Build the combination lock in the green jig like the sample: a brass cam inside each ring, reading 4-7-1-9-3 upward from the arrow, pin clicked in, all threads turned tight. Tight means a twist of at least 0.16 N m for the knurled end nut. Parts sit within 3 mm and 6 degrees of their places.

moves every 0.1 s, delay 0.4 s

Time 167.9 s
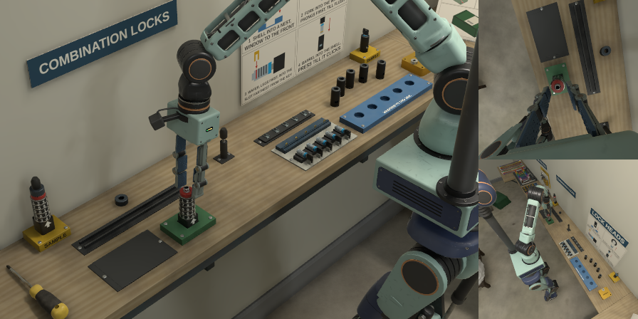C537 R474757572491599492430500572040e552638596

R485485495500512500500
R479494499500516500500
R476499505500518500500
R476502510500518500500
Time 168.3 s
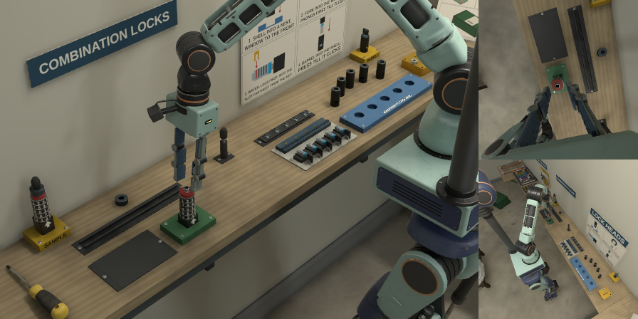C537 R473750571491599492434500575043e553636595

R476503511500518500500
R477504513500519500500
R477505513500519500500
R478506513501518501500
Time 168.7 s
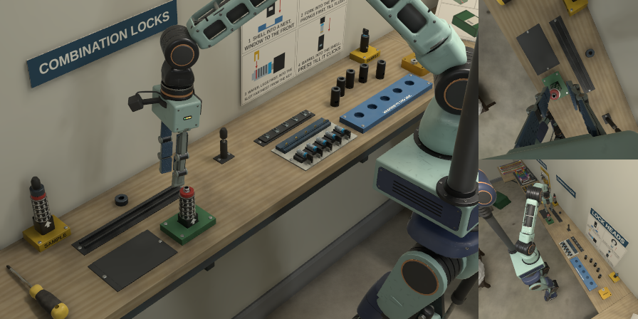C537 R463749573489599494454500589043e549641592

R478506513501518501500
R479507514500518501500
R479509514500518501500
R480510514500519500500
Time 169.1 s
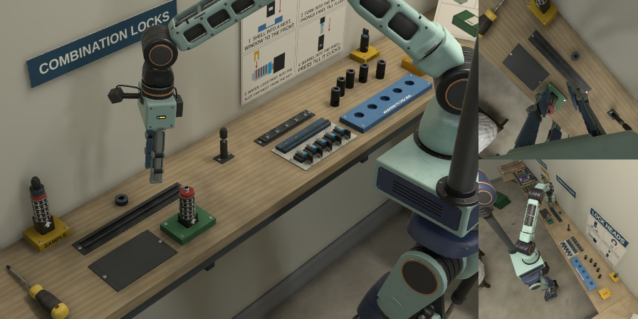C537 R453751579489599498481500598043e542647591

R481512512500518500500
R482515512500518501500
R483517512501518501500
R486519509501518500500
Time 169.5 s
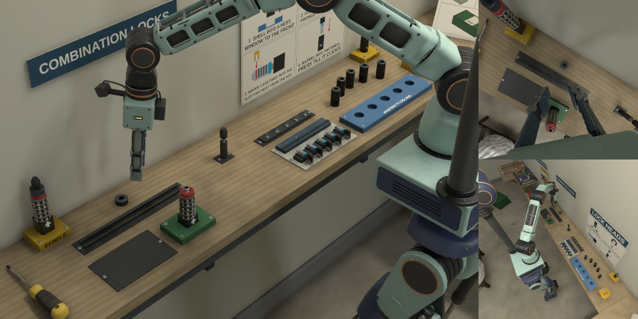C537 R445755585489599501509500600043e536656589

R489522506500518500500
R494520504500514501500
R497514503500510501500
R499508501500506501500
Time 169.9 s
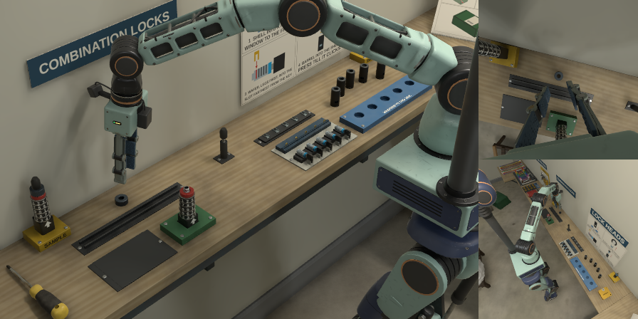C537 R438762589489599504535500594043e530668588

R499504500500503500500
hold
hold
hold
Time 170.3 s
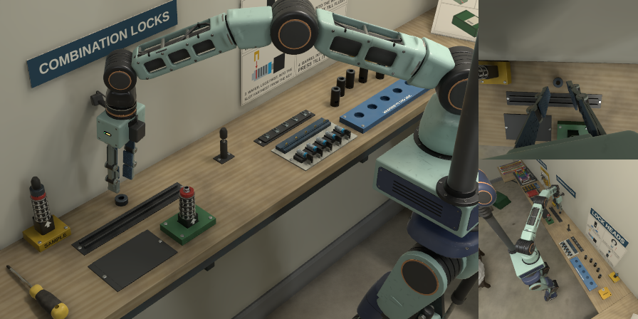C537 R436769591490599506550500586043e528674587

R501515498
R502529497
R501530498
R500518500
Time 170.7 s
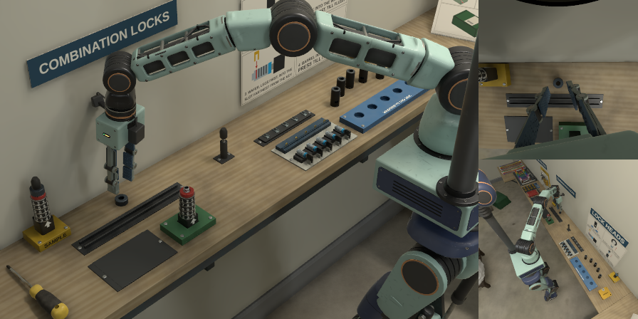C537 R436769591490599506551500586043e527674587

R500510500
R500504500
hold
R500500500500501500479
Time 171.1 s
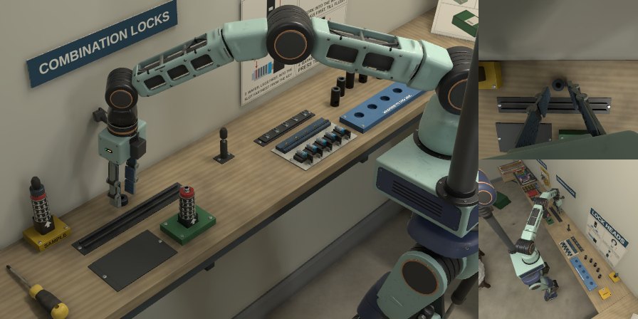C537 R436780590490599506551500586043e526679586

hold
R500500500500500500500
hold
R500500500
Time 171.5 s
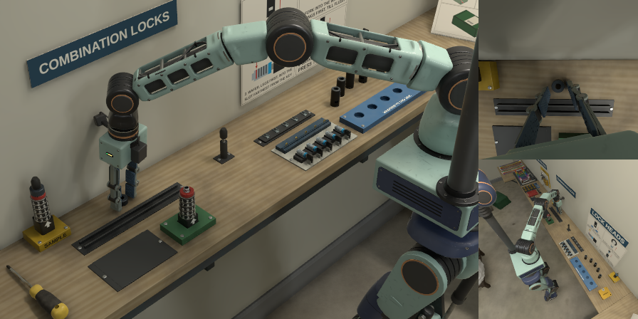C537 R436781590490599506552500586041e526680586

hold
hold
hold
R500493500
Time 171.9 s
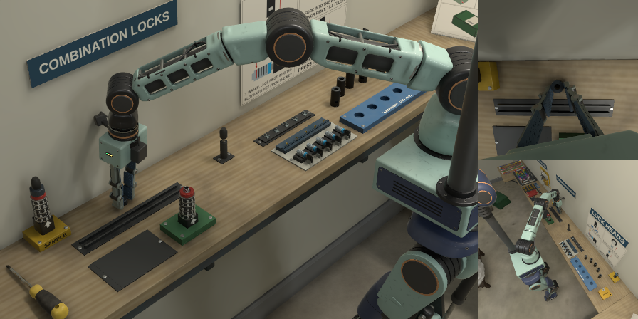C537 R436781590490599506552500586028e526680586

R500483500500499500500
R501469500500496500500
R503460499500493500500
R509456496500492500500
R516458492500492500500
R525462488500491500500
R534470484500491499500
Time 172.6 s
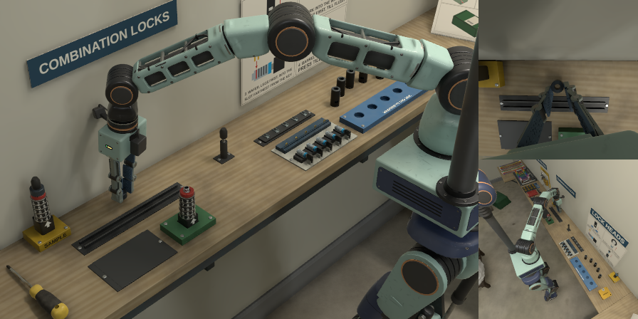C537 R436771590489599506548500588028e528672587

R539480480500491499500
R542488478500491499500
R544494478500491499500
R543498479500491499500
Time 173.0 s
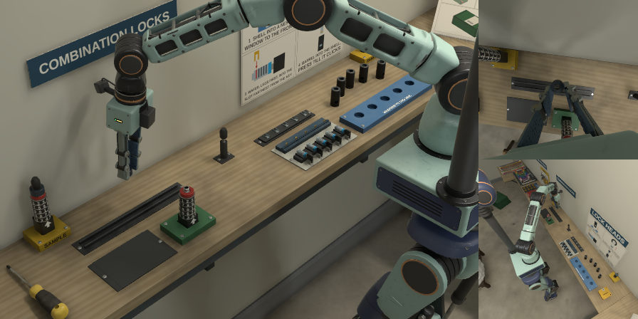C537 R445754586488599504536500593028e538653586

R538500482500492499500
R531501485500492499500
R522502490500492499500
R512504494500493499500
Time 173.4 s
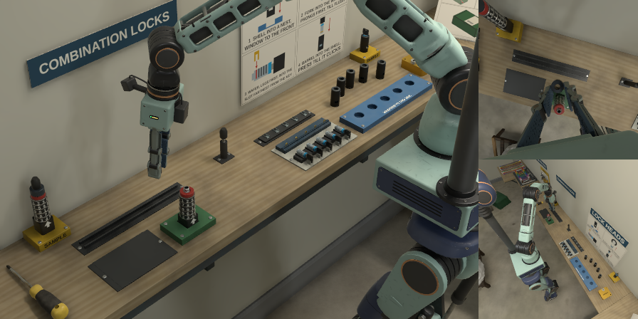C537 R463749576487599503523500597028e551638584

R504504498500495499500
hold
R500501500
hold
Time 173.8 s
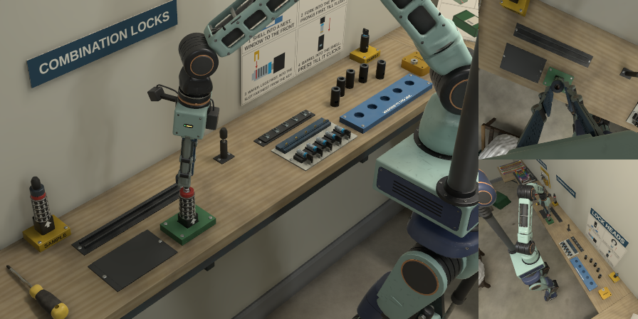C537 R475750570487599502511500599028e557633583

hold
hold
R499503501
R499506501
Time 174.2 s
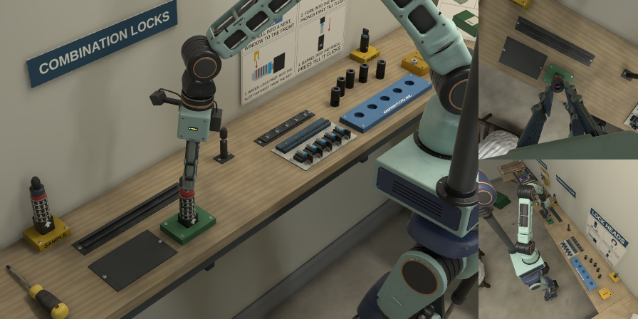C537 R475751570488599501508500600028e556633583

R499507500
R500506500
hold
R500503500
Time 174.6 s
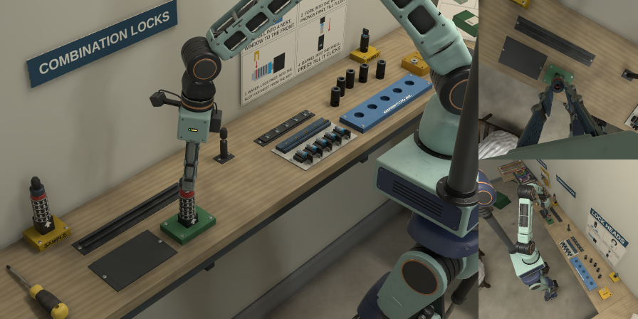C537 R475752570488599501508500600028e556634583

hold
R500503500500500500515
hold
hold
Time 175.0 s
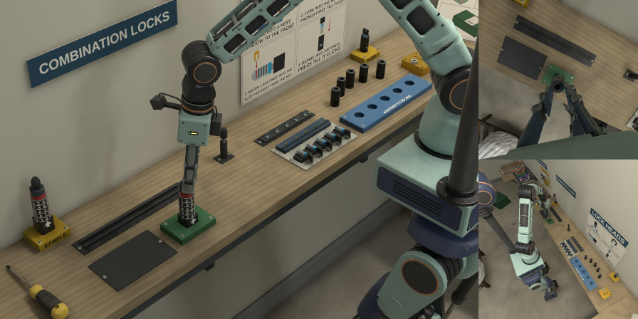C537 R475753570488599501508500600028e555634583

hold
R499499500500500499500
R498498500500500497500
R496497500499500494500
R495498500499500492500
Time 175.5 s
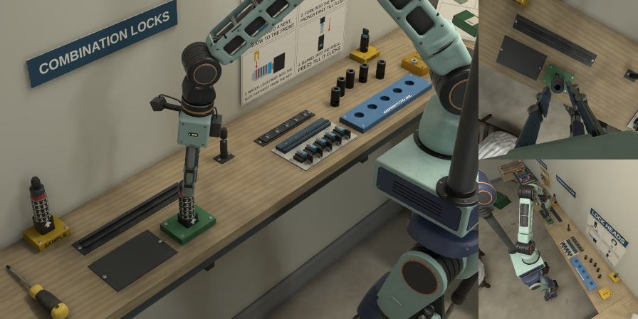C537 R475754570488599501508500600043e555635583

R496500501500500492500
R498502500500500495500
hold
hold
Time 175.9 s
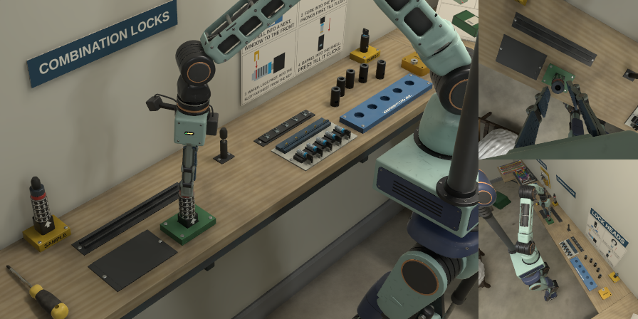C537 R474753570494600500508500600043e551638584

R500500500
hold
hold
R500500500500500500479
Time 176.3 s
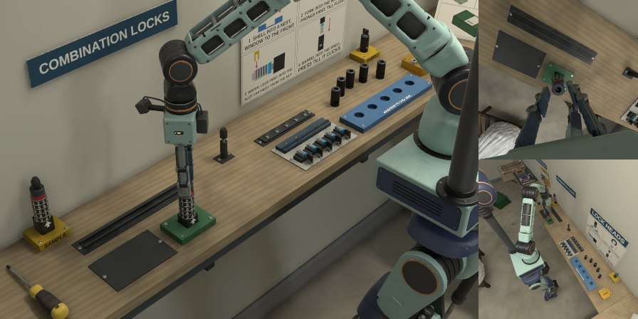C537 R473754570500600500508500600043e548640584

hold
hold
hold
hold
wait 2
